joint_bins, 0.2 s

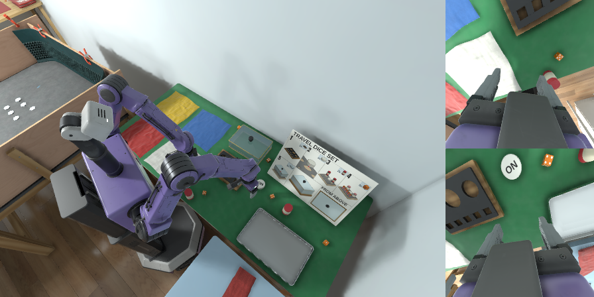R joints 150 -1 -6 106 18 -52 0, 491 -280 124, 0 0 -100, 9 -100 0, 79. L joints 157 -5 45 118 -6 -50 50, 341 -6 135, 0 1 -100, -36 -93 0, 79. Torso joints 680. Base. Camera 198 -580 1146, 28 46 -84, 82 -57 -4

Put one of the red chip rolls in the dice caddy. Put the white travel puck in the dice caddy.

105 130 130 97 128 120 128 206 126 119 148 126 122 129 128 207 128 128 128 128
